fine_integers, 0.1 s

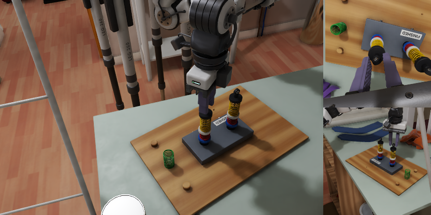R 690 -223 173, 0 0 -100, -40 91 -1, 21. Base. Camera 1026 -535 624, -61 35 -71, 56 83 -8
69019,-22310,17267,-6492,30712,-79,2126,0,0,0

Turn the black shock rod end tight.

68992,-22327,17277,-13640,28377,-59,2126,-5,2,-1
